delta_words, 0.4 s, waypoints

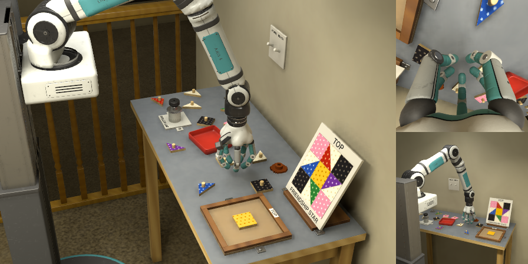R 114 1005 1436, 0 100 0, -2 0 100, 35, tips 0 -25 147, 24 -8 147, 15 20 147, -15 20 146, -24 -8 147. Base. Camera 1060, 0 53 85, 100 0 0

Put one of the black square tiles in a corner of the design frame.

R right 19 up 27 near 13 open 1t500500500i500500500m500500500r499500500l500500500 B500500500
